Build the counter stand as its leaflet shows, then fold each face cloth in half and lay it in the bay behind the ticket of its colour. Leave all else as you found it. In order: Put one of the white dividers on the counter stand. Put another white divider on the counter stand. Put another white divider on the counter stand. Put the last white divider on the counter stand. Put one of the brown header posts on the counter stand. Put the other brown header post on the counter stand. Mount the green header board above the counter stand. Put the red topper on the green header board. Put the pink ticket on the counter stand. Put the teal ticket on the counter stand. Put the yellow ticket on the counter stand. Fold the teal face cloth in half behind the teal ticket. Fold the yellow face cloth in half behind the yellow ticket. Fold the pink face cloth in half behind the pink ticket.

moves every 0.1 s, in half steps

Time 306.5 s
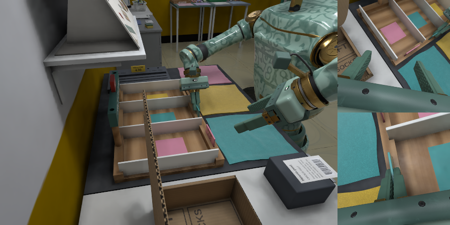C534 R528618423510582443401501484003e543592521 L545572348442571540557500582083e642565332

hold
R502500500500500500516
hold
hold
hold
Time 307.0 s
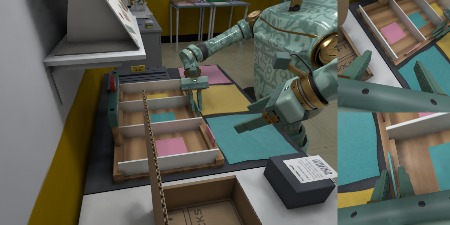C534 R529618423510582443401501484019e543593521 L545572348442571540557500582083e642565332

hold
hold
hold
R500490500
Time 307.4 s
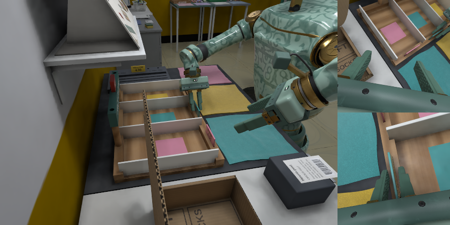C534 R529618423510582443401501484019e543593521 L545572348442571540557500582083e642565332

R500482500
R502472500
R502466502
R500464502
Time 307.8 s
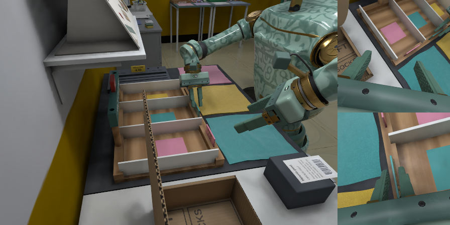C534 R529612423510582443401501484019e541589521 L545572348442571540557500582083e642565332

R500466502
R496472514500502500500
R490478529500508500500
R485476546500512500500
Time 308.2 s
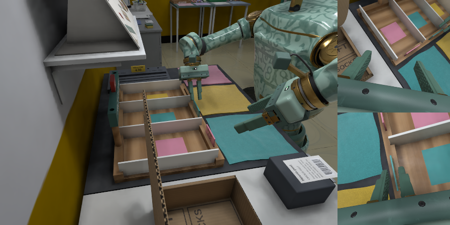C534 R527606426508582443401500486019e540586524 L545572348442571540557500582083e642565332

R479474559500516500500
R472480566500520500500
R467488570500522500500
R463496567502524500500
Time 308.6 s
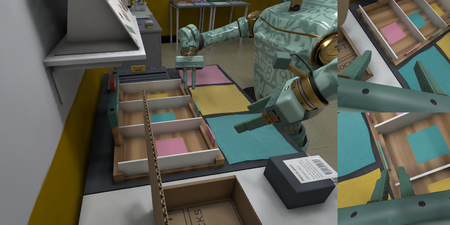C534 R521602441499582442400500501019e539583537 L545572348442571540557500582083e642565332

R462500565502526500500
R462500565500526500500
R460500565500526500500e514504551
R458500562500526500500
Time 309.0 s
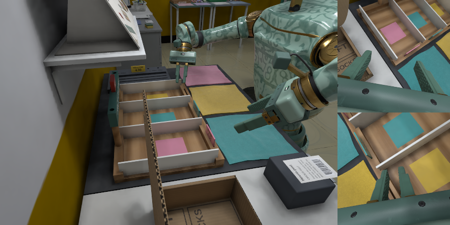C534 R512602455487582444402500522019e542583550 L545572348442571540557500582083e642565332

R456500562500526500500
R456500562500526500500
R456500560502526500500
R456500560502528500500
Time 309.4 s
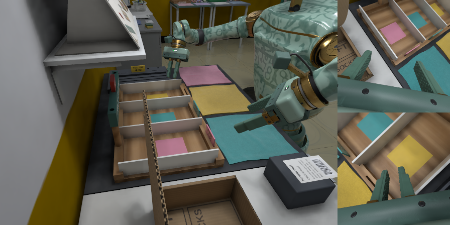C534 R502602469477582448409500541019e545582559 L545572348442571540557500582083e642565332

R454500560500528500500
R454500560500526500500
R454502560500526500500
R454502560500526500500
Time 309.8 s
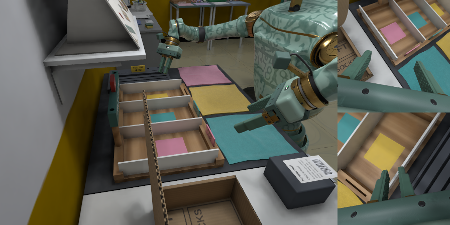C534 R492602483466582454419500559019e548580566 L545572348442571540557500582083e642565332

R457500558500526500500
R456500560502528502500
R456502560502528500500
R456502560500526500500
